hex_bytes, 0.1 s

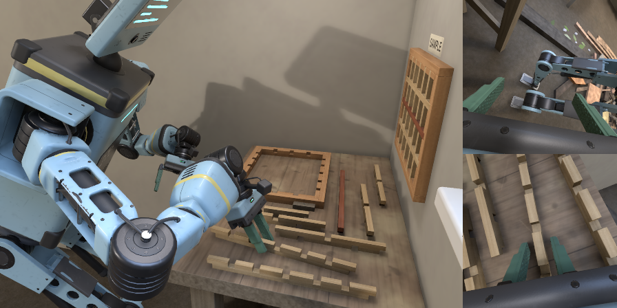R 66 500 672, 44 87 -22, -45 0 -89, 34. L -208 570 1050, -20 71 -67, -91 -39 -14, 110. Camera 1300, -1 38 92, 100 2 0

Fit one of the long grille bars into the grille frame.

800800800800800800FEF800800800800800800000
